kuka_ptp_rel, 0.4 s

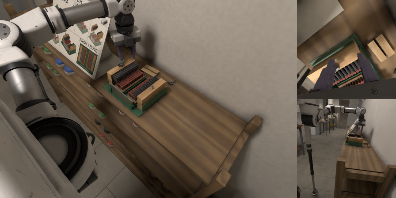R joints -83 107 87 96 71 91 98, 676 276 112, 0 -2 -100, 92 -38 0, 44. Torso joints 687. Base. Camera 265 -187 595, 48 38 -79, 66 -75 4

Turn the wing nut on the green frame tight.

PTP_REL {A1 -4.05, A2 1.57, A3 -1.07, A4 7.45, A5 -1.63, A6 -1.70, A7 -15.36}
GRIP(43.7)
